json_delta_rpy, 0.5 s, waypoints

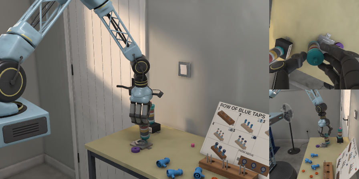R 715 52 857, 13 7 -99, -88 -45 -15, 43, tips 0 -31 175, 30 23 176, 0 35 179, -30 22 177. Camera -224 -1079 1387, 60 76 -25, 78 -62 -2

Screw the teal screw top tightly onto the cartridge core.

{"arm": {"position": {"x": -5.7, "y": -1.9, "z": 9.3}, "rotation": {"roll": -0.8, "pitch": 1.6, "yaw": 1.3}, "grip": 0.19, "thumb": {"thumb_x": 0.0, "thumb_y": 9.0, "thumb_z": -2.0}, "index": {"index_x": 0.0, "index_y": -0.8, "index_z": 0.1}, "middle": {"middle_x": 0.0, "middle_y": -12.5, "middle_z": -2.9}, "ring": {"ring_x": 0.0, "ring_y": -1.3, "ring_z": -0.5}}}
